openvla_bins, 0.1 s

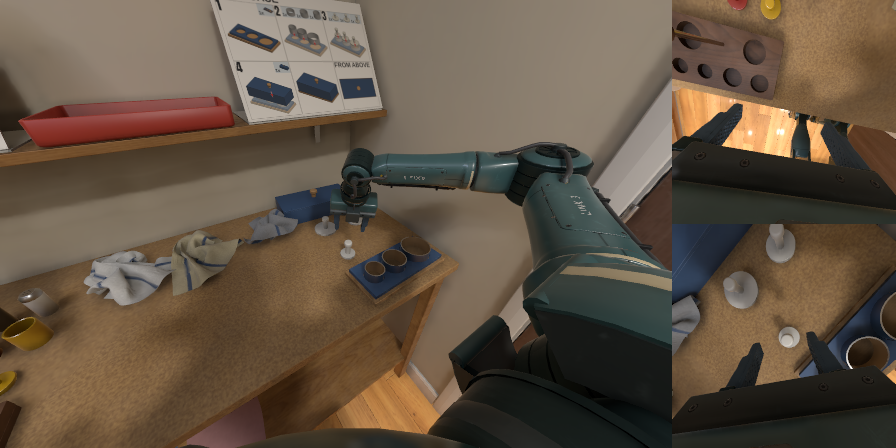R 39 5 628, -3 57 82, 100 9 -2, 61. L -460 183 194, 0 81 58, 85 -30 43, 110. Base. Head -32 36. Camera 520, 0 -81 -58

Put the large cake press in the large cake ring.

124 125 132 131 117 118 142 128 128 128 128 128 128 255 128 128 128 128 128
